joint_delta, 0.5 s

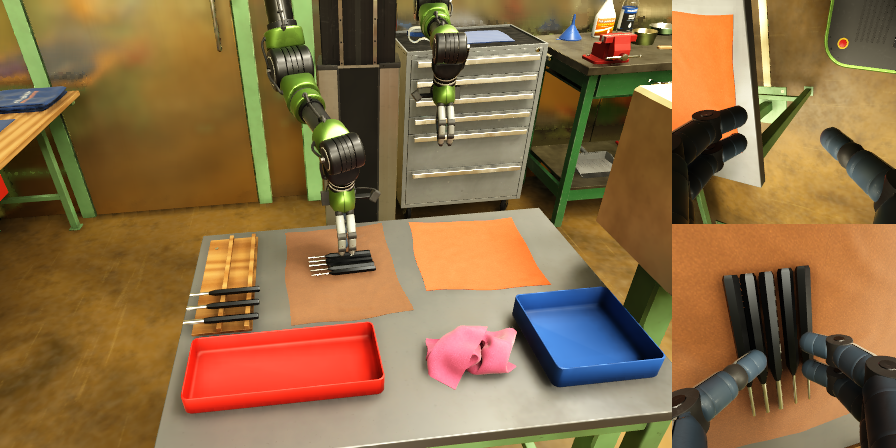R joints -23 15 66 6 -105 14, 498 -40 903, 26 4 -97, 95 15 26, 25, tips 0 -22 145, 12 20 147, -12 21 146. L joints 0 -49 137 0 -109 0, 169 223 1019, 32 0 -95, -95 0 -32, 55, tips 0 37 146, 12 -36 147, -12 -36 147. Torso joints 838. Base. Camera 1425 -12 1560, -84 -4 -54, -3 100 -4

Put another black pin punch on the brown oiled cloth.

R632518494446496374501t500500500i500500500m500500500 L500500500500500500501t500500500i500500500m500500500
